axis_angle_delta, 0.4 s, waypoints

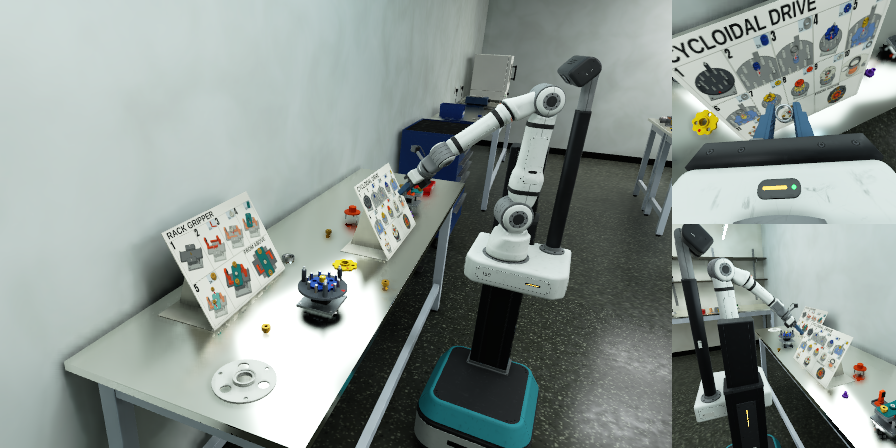R 127 -392 239, -22 -63 -75, -96 29 4, 24. Base. Camera 1783 133 763, -84 -41 -36, -45 89 4

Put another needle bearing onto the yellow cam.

position: 13.6 -6.4 0.3; rotation: 0.08 -0.04 1.00 13.8; gripper: 0.0
base: 0.0 0.0 0.0
